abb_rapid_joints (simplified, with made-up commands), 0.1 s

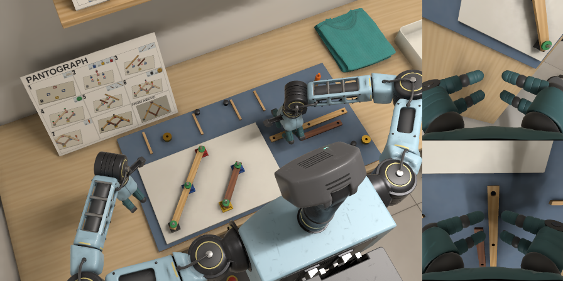R joints 91 50 -108 113 -97 74 -116, 423 -179 861, 0 0 -100, 100 1 0, 23, tips 19 -19 109, 19 20 109, -19 19 109, -19 -19 109. L joints 92 90 -92 122 -90 90 -124, 375 372 958, 0 0 -100, -91 -40 0, 24, tips 19 20 109, 19 -20 109, -19 -20 109, -19 20 109. Torso joints 689. Base. Camera -139 309 2242, 41 -16 -90, -39 -92 -1
T_ROB_R: MoveAbsJ [90.6,49.8,-107.9,112.8,-96.7,73.8,-116.5], v10, fine, tool0;
T_ROB_R: g_MoveTo 22.7;
T_ROB_R: Set_thumb [18.6,-19.2,109.0];
T_ROB_R: Set_index [18.6,19.7,109.0];
T_ROB_R: Set_middle [-18.6,19.2,108.9];
T_ROB_R: Set_ring [-18.6,-19.0,108.8];
T_ROB_L: MoveAbsJ [92.2,89.7,-91.8,122.1,-89.9,90.0,-123.8], v10, fine, tool0;
T_ROB_L: g_MoveTo 24.0;
T_ROB_L: Set_thumb [18.5,20.1,108.7];
T_ROB_L: Set_index [18.6,-20.1,108.9];
T_ROB_L: Set_middle [-18.6,-20.0,109.1];
T_ROB_L: Set_ring [-18.6,19.6,108.8];
Set_torso [689.3];
Set_base [0.0,0.0,0.0];

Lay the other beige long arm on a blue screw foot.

T_ROB_R: MoveAbsJ [90.3,49.8,-108.1,112.7,-97.0,73.6,-116.6], v20, fine, tool0;
T_ROB_R: g_MoveTo 22.8;
T_ROB_R: Set_thumb [18.6,-19.1,109.1];
T_ROB_R: Set_index [18.6,19.2,109.0];
T_ROB_R: Set_middle [-18.6,19.3,108.9];
T_ROB_R: Set_ring [-18.6,-19.0,108.0];
T_ROB_L: g_MoveTo 24.4;
T_ROB_L: Set_thumb [18.5,20.4,108.7];
T_ROB_L: Set_index [18.6,-19.9,108.9];
T_ROB_L: Set_middle [-18.6,-19.6,109.2];
T_ROB_L: Set_ring [-18.6,19.2,108.4];
Set_base [0.1,0.0,0.0];
